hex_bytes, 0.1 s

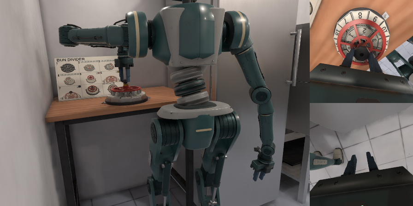R 548 688 1036, -7 97 23, 96 0 27, 30. L -179 126 1200, 0 100 0, 77 0 -64, 41. Base. Camera 1131, -1 22 98, 100 4 0

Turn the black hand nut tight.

800800800800800800B998027F680180D7FAABDB68800800800
